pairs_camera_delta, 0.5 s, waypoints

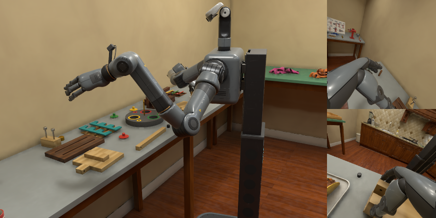R 242 -118 2312, 21 84 50, 76 18 -62, 70, tips 17 1 124, 27 87 125, 6 87 125, -13 41 67. L -314 -86 1212, -47 30 83, 79 -28 55, 96, tips 17 13 122, 29 -106 123, 6 -107 125, -18 -107 121. Base. Camera 712, -4 -95 -31

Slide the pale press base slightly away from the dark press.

R: position x=+13 y=-1 z=+1 rotation rx=-0.1 ry=-3.1 rz=-1.0 grip=-18 thumb thumb_x=+2 thumb_y=+33 thumb_z=-3 index index_x=-1 index_y=-17 index_z=-1 middle middle_x=+0 middle_y=-16 middle_z=-3 ring ring_x=+0 ring_y=+0 ring_z=-5 | L: position x=+0 y=+0 z=+0 | base forward=+0 left=+0 turn_left=+0.1
